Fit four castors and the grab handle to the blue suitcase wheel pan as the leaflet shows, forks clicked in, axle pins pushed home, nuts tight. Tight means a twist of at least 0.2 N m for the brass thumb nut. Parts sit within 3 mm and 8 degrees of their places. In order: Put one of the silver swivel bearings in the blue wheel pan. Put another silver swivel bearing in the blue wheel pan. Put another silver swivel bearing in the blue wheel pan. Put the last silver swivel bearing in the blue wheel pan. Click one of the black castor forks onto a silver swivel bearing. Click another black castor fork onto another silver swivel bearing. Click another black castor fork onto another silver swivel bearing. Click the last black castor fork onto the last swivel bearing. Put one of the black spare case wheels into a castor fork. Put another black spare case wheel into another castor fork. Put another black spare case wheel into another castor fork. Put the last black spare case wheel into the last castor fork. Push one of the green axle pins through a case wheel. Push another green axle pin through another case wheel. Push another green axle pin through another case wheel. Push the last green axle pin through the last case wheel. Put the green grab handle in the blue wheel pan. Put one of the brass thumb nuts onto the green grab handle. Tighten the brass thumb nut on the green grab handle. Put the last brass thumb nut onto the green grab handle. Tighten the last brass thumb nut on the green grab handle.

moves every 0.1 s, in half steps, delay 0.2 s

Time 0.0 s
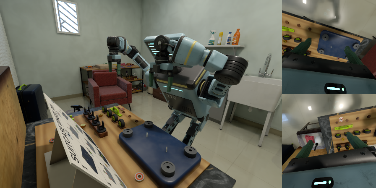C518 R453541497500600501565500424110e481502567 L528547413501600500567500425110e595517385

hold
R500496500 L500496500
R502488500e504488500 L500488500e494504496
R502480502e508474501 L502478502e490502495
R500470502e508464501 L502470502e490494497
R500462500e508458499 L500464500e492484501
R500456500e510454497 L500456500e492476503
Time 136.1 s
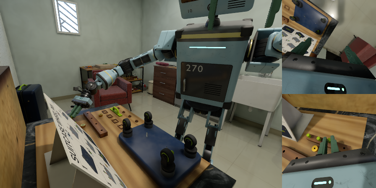C518 R407591418470558424407499536012e474526508 L563486342501600500583500444110e632464340

R575440480513478517500
R581450478516474521500
R583458478518470523500
R586464475520468525500
R598466475522464528500
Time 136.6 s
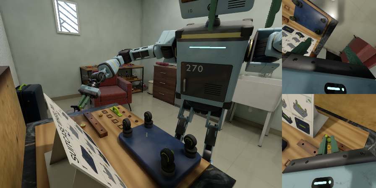C518 R429574413477564427403476510012e473509517 L563486342501600500583500444110e632464340

R608466472524460532500
R614470469525460534500
R614476469525460534500
R614480469527458534500e490508471
R616482469527458534500e487514455
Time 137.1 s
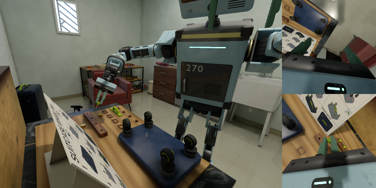C518 R456567406481572434417452472012e472507517 L563486342501600500583500444110e632464340

R616488469525458534500e486524441
R618496471527460534500e484534425
R616496471527460534500e487536409
R616498469527460534500e492538392
R614502469526460532500e501530376
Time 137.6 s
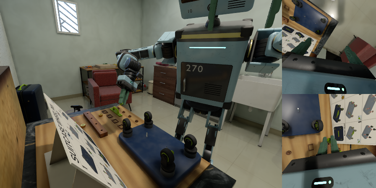C518 R491563397479581446458442430012e469514499 L563486342501600500583500444110e632464340

R616506469526460532500e510522361
R614508469525460534500e523518352
R614514469527460534500
R614516467527460534500
R614518465526460532500e569484346
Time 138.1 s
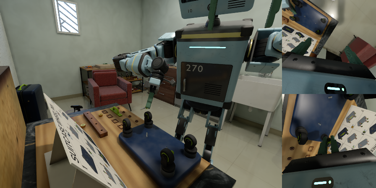C518 R522565388470585457507457410012e473521461 L563486342501600500583500444110e632464340

R614522465524460532500e583442343
R614526465524458532500e601428350
R610532466524460530500e619440371
R606538464524466528500e625472398
R599544460518474521500
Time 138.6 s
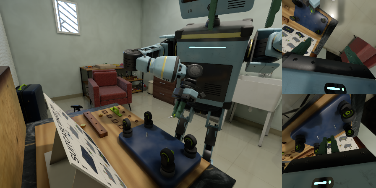C518 R551573379458583463550487414012e498509421 L563486342501600500583500444110e632464340

R589550459511480513500
R555542462507488508500
R520528466
R498516476
R491506487
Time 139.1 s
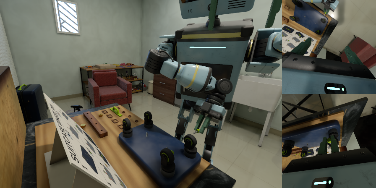C518 R566583369454581465561500420012e521512409 L563486342501600500583500444110e632464340

R491500493
hold
hold
hold
R513504515500498500500
R524508524
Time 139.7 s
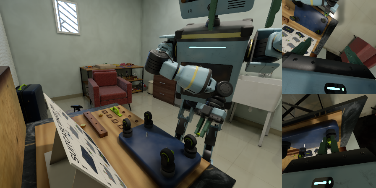C518 R565583367454582464561499420012e521512409 L563486342501600500583500444110e632464340

R513508515502498502500
R494506498
R485504489
R485502489
R492500495
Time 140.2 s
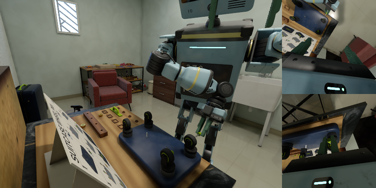C518 R567585370454581465562500421012e522513409 L563486342501600500583500444110e632464340

hold
hold
hold
R496500496
R493500492
R491500493
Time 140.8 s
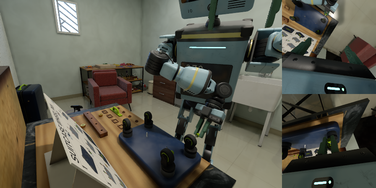C518 R565585369454582465562500421012e521513409 L563486342501600500583500444110e632464340

R491500493
R487500491
R483500489
R483500487
R483500487
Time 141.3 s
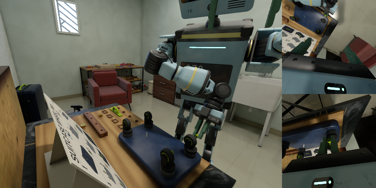C518 R562585366454582464562500421012e519512410 L563486342501600500583500444110e632464340

R485500489
R487500491
R491500493
R494500494
hold
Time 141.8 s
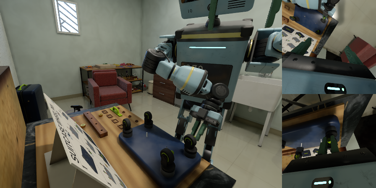C518 R558585363454582465562500421012e517511410 L563486342501600500583500444110e632464340

hold
hold
hold
R500500500500500500511
hold
hold
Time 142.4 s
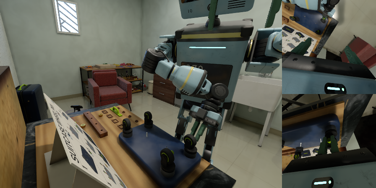C518 R558585363454582465562500421015e517511410 L563486342501600500583500444110e632464340

R504490506
R511472513
R496462524498504496500
R464460535495510490507
R431468543491520481500
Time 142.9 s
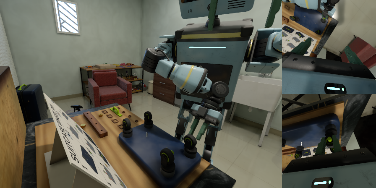C518 R559580366455582465561499421023e515509411 L563486342500600500583500444110e632464340

R405476549484530471500
R393486550479536465500
R389494550477542462500
R389498548479544459500
R387500547479544459500
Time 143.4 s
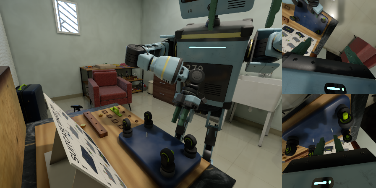C518 R537574377466587463537476410030e485507433 L563486342500600500583500444110e632464340

R387502545477542462500
R385506547477542462500
R385506547477544460500
R387506545477544460500
R387508543477542460500
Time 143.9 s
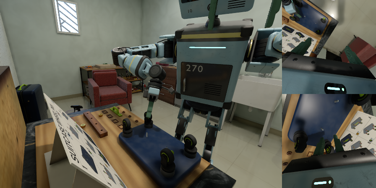C518 R504575391485587453480451415030e467509477 L563486342500600500583500444110e632464340

R385510543477542460500e507480622
R385510543477544460500
R385510541477544460500
R395512538479540461500
R404512533482536467500
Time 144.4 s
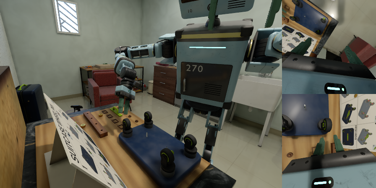C518 R473578403496579439431454445030e469506508 L563486342500600500583500444110e632464340

R410512529482532469500
R418512526484530471500
R426510524484528475500
R430512523486526475500e507518512
R428514523486526475500e507530508
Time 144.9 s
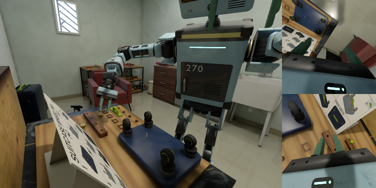C518 R449581411497569428407471476030e471505515 L563486342501600500583500444110e632464340

R424516524484528473500e506536502
R421516522484528473500e506536496
R411524521486526477500
R401536519488522479500
R416538508491516485500
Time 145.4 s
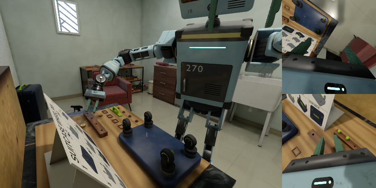C518 R427586417493561421400493503030e473515514 L563486342500600500583500444110e632464340

R443536492
R471528484500504498500
R489516485
R497508492
hold
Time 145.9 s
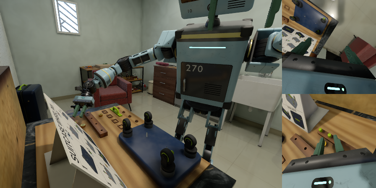C518 R414594416491558419401501511030e473526502 L563486342501600500583500444110e632464340

R500500500
hold
hold
R499506492
R499514480
R500518472
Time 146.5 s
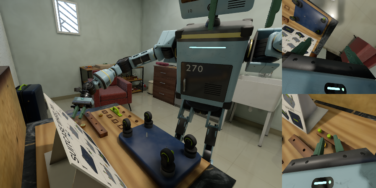C518 R414595415491558419401500511030e473527501 L563486342501600500583500444110e632464340

R498518474
R499514482
R499508490
hold
R500500498
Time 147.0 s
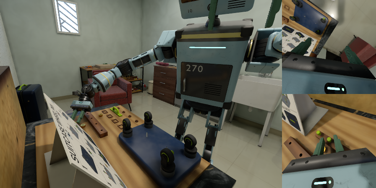C518 R413599409491558419401500511030e473530494 L563486342501600500583500444110e632464340

R500500500500500500470
hold
hold
hold
hold
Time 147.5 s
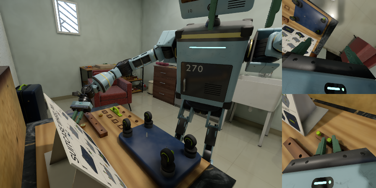C518 R413599409491558419401500511012e473531494 L563486342501600500583500444110e632464340

hold
R500480500
R502458498500500502500
R520434497505488510500
R542426497512476521500
R558436500518466531500
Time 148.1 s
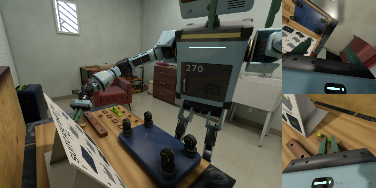C518 R414593409491558419401499510012e472525499 L563486342501600500583500444110e632464340

R570456499523458538500
R576470496523454540500
R578476496523454540500
R578484498523456542500
R578488500525456542500
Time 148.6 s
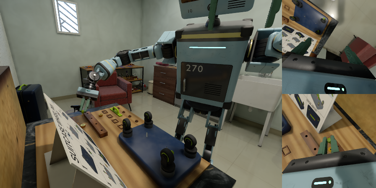C518 R434579408497572431412465468012e470510509 L563486342501600500583500444110e632464340

R578492498525454542500
R576496498523454542500
R576500498523454542500
R576500498525456542500
R578504498525456542500e492498477
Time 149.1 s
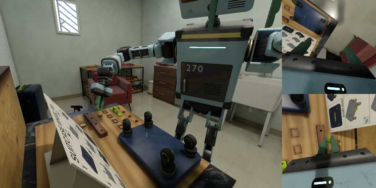C518 R453577408493583444448449431012e470507511 L563486342501600500583500444110e632464340

R576506496523454542500e492502471
R574506494523454542500
R576510496525456542500
R576512494523456542500
R574512492523456540500
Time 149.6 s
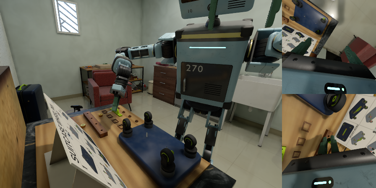C518 R476578407477588459508460409012e468509502 L563486342501600500583500444110e632464340

R573514490523456540500
R573516489523456540500
R575520482521462537500
R572524477516470529500
R544520473511482517500e516522425
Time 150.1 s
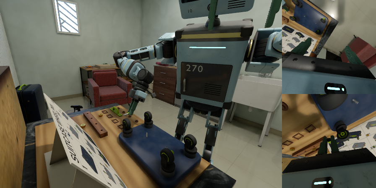C518 R494581405461585464552488415012e469518481 L563486342501600500583500444110e632464340

R512514473505492508500e509506457
R493506481
R489502489500500500500
hold
R498500498
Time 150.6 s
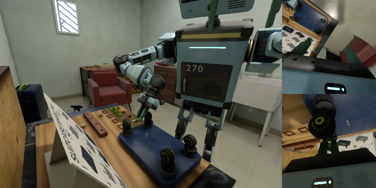C518 R501585399455582464562500422012e471521470 L563486342501600500583500444110e632464340

hold
hold
R494500496
R489500493
R487500491
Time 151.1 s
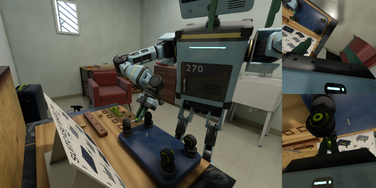C518 R500585398455582464562500422012e471521470 L563486342501600500583500444110e632464340

R489500493
R487500491
R485500489
R483500487
R483500487
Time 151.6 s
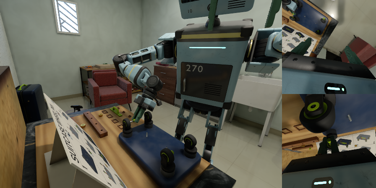C518 R496585395455582465562500422012e470520470 L563486342501600500583500444110e632464340

R485500487
R487500489
R491500493
R494500496
R496500498
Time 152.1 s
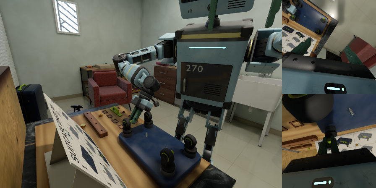C518 R493585393455582465562500422012e470519470 L563486342501600500583500444110e632464340

hold
hold
R498500498500500500511
hold
hold
hold
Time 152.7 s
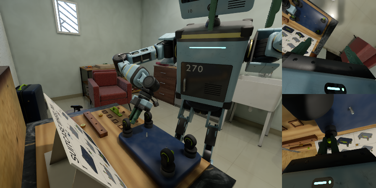C518 R492585392455582465562500422023e470519470 L563486342501600500583500444110e632464340

R504490506
R513472513498502498500
R505460520495510492500
R484460525491520481500
R460470527484532469507
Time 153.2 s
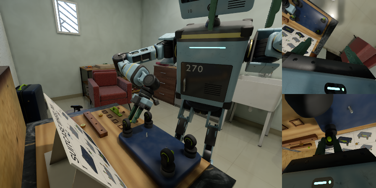C518 R494580395456583465560497420023e469517472 L563486342501600500583500444110e632464340

R444484524477540462500
R439496521475546458500
R439502519475546456500
R437506517475546456500
R437510515477546456500
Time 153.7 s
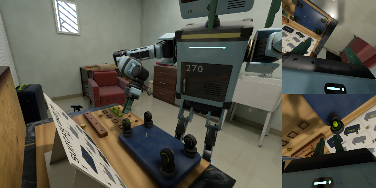C518 R481576400471588462525468409030e467512493 L563486342501600500583500444110e632464340

R437512513477546456500
R437512513475546456500
R439512513475546458500
R439514511475546458500
R437514511475546456500
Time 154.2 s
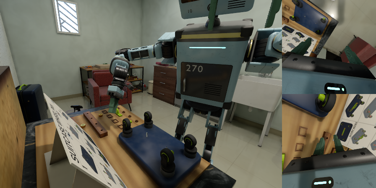C518 R463579405490585449462449423030e469510507 L563486342501600500583500444110e632464340

R437516511477546456500
R436516509477546458500e503500508
R436518509475546458500
R434516509475546456500
R436520509475546456500
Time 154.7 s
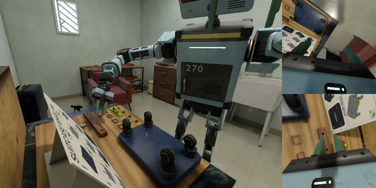C518 R447583407497575434419459457030e471510510 L563486342500600500583500444110e632464340

R432522505475548456500
R428526505477546456500
R432530499479538463500
R445532490486524479500
R467528482493512490500
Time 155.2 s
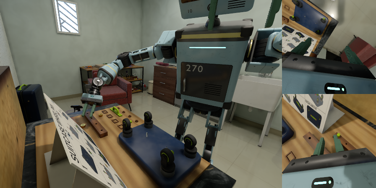C518 R428590409493561421400493503030e472521507 L563486342500600500583500444110e632464340

R487518483
R497508488
R500502496
hold
hold
